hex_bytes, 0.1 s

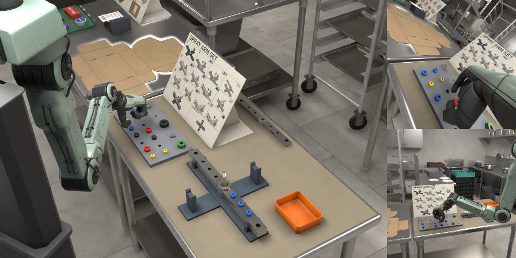R -283 1199 1569, 5 100 6, 55 -7 83, 11, tips 22 35 129, 24 78 130, 8 52 89, -13 48 79. Base. Camera 1265, -3 62 78, 100 4 0

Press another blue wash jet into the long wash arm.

82080F824800800800E74800800800800800800800800800800800800800800800
